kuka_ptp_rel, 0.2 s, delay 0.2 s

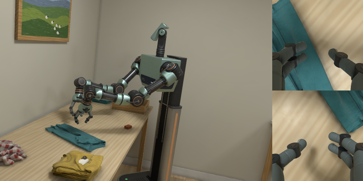R joints 40 -10 65 13 -97 12, 635 -69 74, 10 36 -93, 99 -7 8, 39, tips 0 -29 146, 12 28 147, -12 27 147. L joints 46 -8 55 15 -98 5, 643 81 76, 2 -36 -93, -100 4 -4, 39, tips 0 29 146, 12 -28 147, -12 -28 147. Torso joints 711. Base. Camera 1117 1659 646, -47 -86 -19, -88 45 12

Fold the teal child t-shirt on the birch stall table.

R: PTP_REL {A1 -0.13, A2 0.15, A3 0.03, A4 0.12, A5 -0.39, A6 0.25}
R: GRIP(39.5)
L: PTP_REL {A1 -0.05, A2 -0.31, A3 -0.25, A4 -0.02, A5 -0.04, A6 -0.12}
L: GRIP(39.4)
